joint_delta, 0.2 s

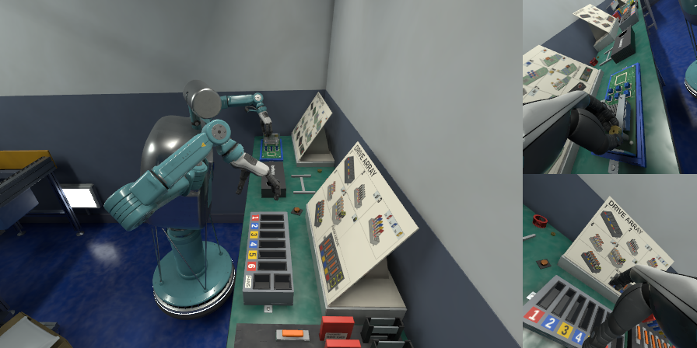R joints 84 119 -22 134 106 -88 47, 339 -419 241, 0 0 -100, 94 -35 0, 96, tips 15 -12 123, 21 106 124, 4 106 125. L joints 131 78 -114 79 129 -75 -69, 523 458 63, 0 -1 -100, -43 90 0, 14, tips 16 -32 124, 24 -61 125, 6 -61 125. Torso joints 136. Base. Camera 255 -1069 701, 13 85 -52, 99 -17 -3

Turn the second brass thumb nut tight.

R502501499500501500499500t500500500i500500500 L522544505573431560651498t500501500i500499500m500499500 B500500500
